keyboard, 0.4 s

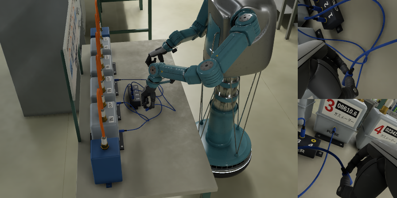R 17 1110 1647, -14 95 -26, -98 -11 15, 2, tips 17 34 106, 19 57 108, 7 45 63. L -11 1106 1268, 1 78 -62, 58 -51 -64, 2, tips 18 -35 106, 18 -57 107, 7 -45 63. Base. Camera 1204, 0 63 78, 100 1 0

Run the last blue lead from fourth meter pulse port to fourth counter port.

R> a25 r16 s19 k16 e4 j2 x1 L> a38 r18 w42 i9 e13 j2 x2 thumb 1 -4 -3 index 1 4 -4
